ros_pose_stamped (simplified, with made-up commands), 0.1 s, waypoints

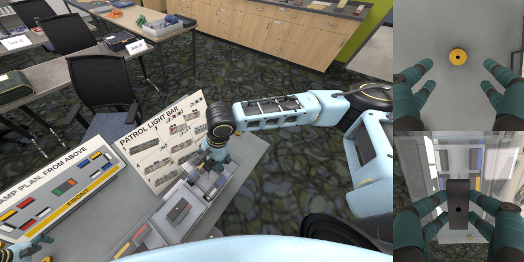R 348 -102 1050, 0 -1 -100, 79 61 -1, 24, tips 19 -20 130, 19 20 130, -19 20 130, -19 -20 130. L 159 493 896, 0 0 -100, 91 41 0, 70, tips 19 43 131, 19 -43 131, -19 -44 131, -19 43 131. Base. Camera 127 -8 1530, 60 -9 -79, -15 -99 0
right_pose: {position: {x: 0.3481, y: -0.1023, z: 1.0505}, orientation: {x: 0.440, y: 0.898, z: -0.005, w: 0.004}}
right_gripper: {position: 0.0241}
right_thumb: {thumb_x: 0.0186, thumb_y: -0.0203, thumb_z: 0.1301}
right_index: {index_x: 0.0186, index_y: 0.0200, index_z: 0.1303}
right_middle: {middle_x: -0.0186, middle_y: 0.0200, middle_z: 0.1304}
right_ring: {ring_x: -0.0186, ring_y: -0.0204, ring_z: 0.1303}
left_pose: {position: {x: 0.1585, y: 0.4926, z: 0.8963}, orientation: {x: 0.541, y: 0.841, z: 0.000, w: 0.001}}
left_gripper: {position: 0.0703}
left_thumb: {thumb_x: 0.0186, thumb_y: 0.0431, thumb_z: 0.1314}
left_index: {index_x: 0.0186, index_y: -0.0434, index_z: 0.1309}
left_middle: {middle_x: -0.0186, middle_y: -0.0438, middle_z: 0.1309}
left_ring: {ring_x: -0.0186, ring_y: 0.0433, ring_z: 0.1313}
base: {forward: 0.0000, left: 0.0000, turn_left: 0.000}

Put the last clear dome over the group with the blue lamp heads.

right_pose: {position: {x: 0.3438, y: -0.0927, z: 1.0483}, orientation: {x: 0.428, y: 0.904, z: -0.002, w: 0.003}}
right_gripper: {position: 0.0091}
right_thumb: {thumb_x: 0.0186, thumb_y: -0.0066, thumb_z: 0.1253}
right_index: {index_x: 0.0186, index_y: -0.0012, index_z: 0.1212}
right_middle: {middle_x: -0.0186, middle_y: -0.0012, middle_z: 0.1214}
right_ring: {ring_x: -0.0186, ring_y: 0.0009, ring_z: 0.1216}
left_pose: {position: {x: 0.1583, y: 0.4915, z: 0.8968}, orientation: {x: 0.545, y: 0.839, z: -0.001, w: 0.001}}
left_gripper: {position: 0.0702}
left_thumb: {thumb_x: 0.0186, thumb_y: 0.0432, thumb_z: 0.1314}
left_index: {index_x: 0.0186, index_y: -0.0432, index_z: 0.1316}
left_middle: {middle_x: -0.0186, middle_y: -0.0436, middle_z: 0.1316}
left_ring: {ring_x: -0.0186, ring_y: 0.0437, ring_z: 0.1313}
base: {forward: -0.0002, left: 0.0004, turn_left: -0.001}
